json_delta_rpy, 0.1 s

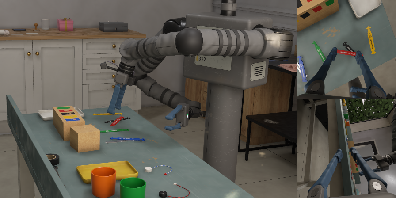R 195 -133 2, 96 29 0, 0 0 100, 30. L 370 -286 66, 13 -24 -96, -88 -48 0, 66. Camera 1674 1127 598, -71 -66 -25, -69 72 3

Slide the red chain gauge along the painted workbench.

{"left": {"position": {"x": 0.1, "y": 0.0, "z": -4.1}, "rotation": {"roll": 0.1, "pitch": 0.0, "yaw": 0.1}}}
